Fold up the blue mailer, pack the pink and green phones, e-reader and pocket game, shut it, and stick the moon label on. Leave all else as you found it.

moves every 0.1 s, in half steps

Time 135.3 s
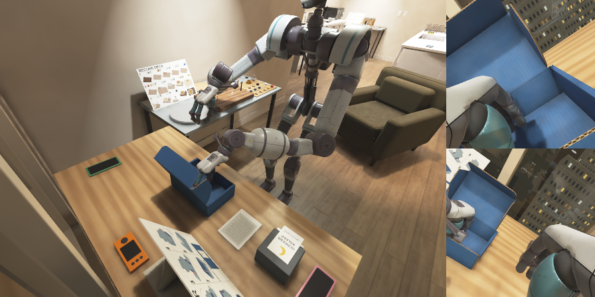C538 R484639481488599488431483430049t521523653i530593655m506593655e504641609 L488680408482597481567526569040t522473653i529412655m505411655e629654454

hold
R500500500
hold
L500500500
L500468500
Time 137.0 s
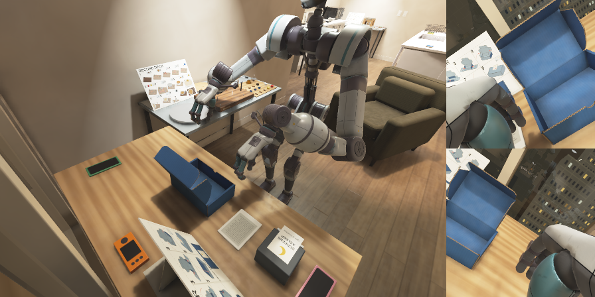C538 R484639481488599488431483430049t521523653i530593655m506593655e504641609 L535651402498600498570502572040t522473653i529412655m506412655e655648438

L534498489
hold
hold
hold
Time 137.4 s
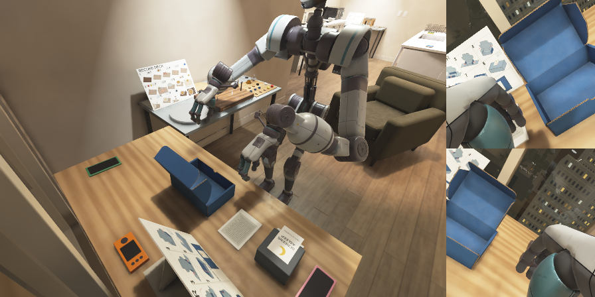C538 R484639481488599488431483430049t521523653i530593655m506593655e504641609 L537651401500600500570500572040t522473653i529412655m506412655e657647437

hold
B501500500
B508500500
B520500500
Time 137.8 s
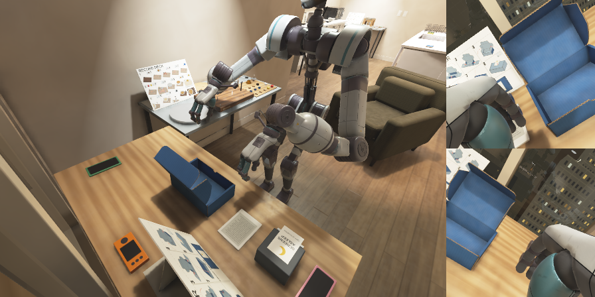C538 R484638481488598488431483430049t521523653i530593655m506593655e503641608 L537650401500600499570500572040t522473653i529412655m506412655e657647436

B534500500
B546500500
B555500499
B561501499
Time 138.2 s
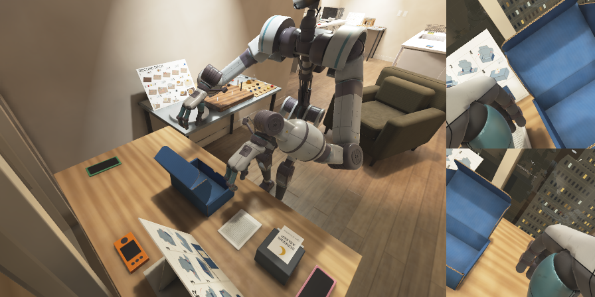C538 R469639466488599488431483430049t521523653i530593655m506593655e491641596 L521651385500600500570500572040t522473653i529412655m506412655e644647424

B564501499
B565500500
B563500500
B559500500
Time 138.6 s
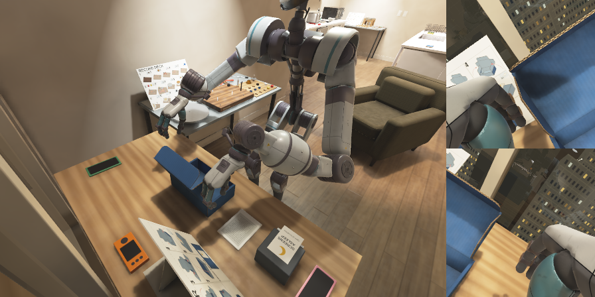C538 R449639446488599488431483430049t521523653i530593655m506593655e472641576 L502651366501600500570500572040t522473653i529412655m506412655e625647404

B551501499
B542501499
B530500500
B517500500
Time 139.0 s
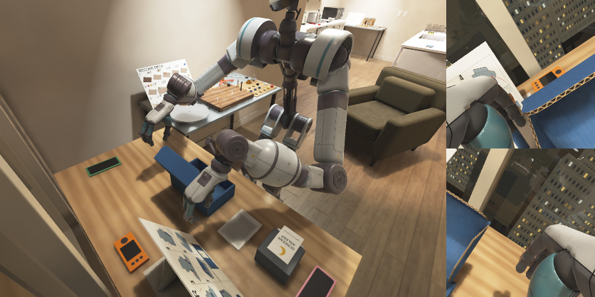C538 R438639434488599489431483430049t521523653i530593655m506593655e459641563 L490651354501600500570499572040t522473653i529412655m506412655e611647391

hold
hold
hold
hold
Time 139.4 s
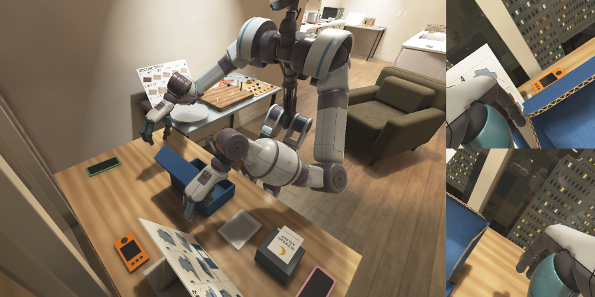C538 R438638435488599488431483430049t521523653i530593655m506593655e458641562 L491650355500600500570500572040t522473653i529412655m506412655e611647390

hold
hold
hold
hold
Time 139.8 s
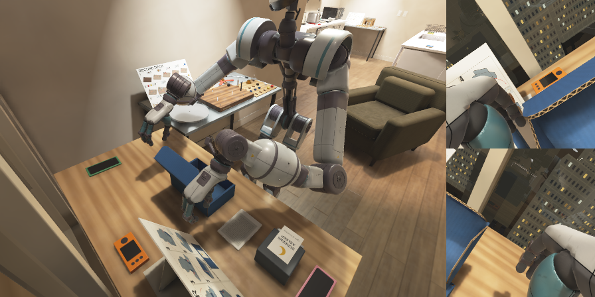C538 R438639434488599488431483430049t521523653i530593655m506593655e458641562 L490651354501600500570500572040t522473653i529412655m506412655e611647390

hold
hold
R536530518506500495500 L480462494t500501500i500499500m500498500
R575558540514498487500 L460424487t500504500i500495500m500495500
